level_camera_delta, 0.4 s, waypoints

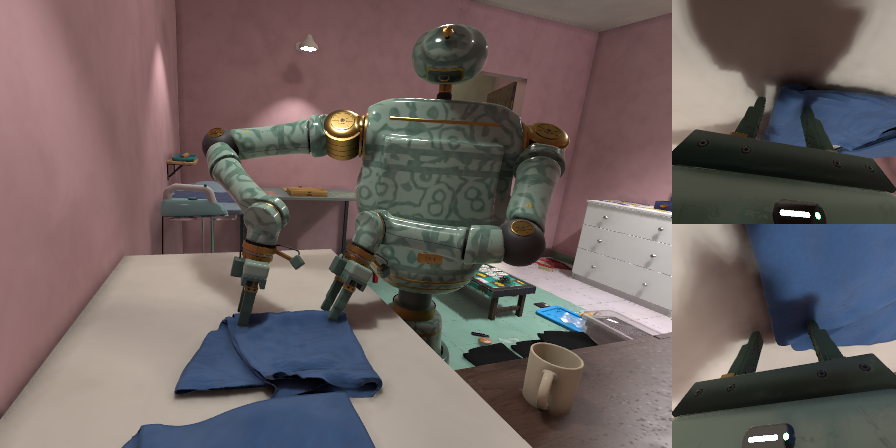R -170 360 669, -18 97 -16, 26 -11 -96, 63. L 12 359 707, -42 88 -24, 27 -13 -95, 50. Base. Camera 1227, 2 22 97, 100 -7 0

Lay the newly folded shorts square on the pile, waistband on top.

R500505500 L500500499500499500500 B500500500
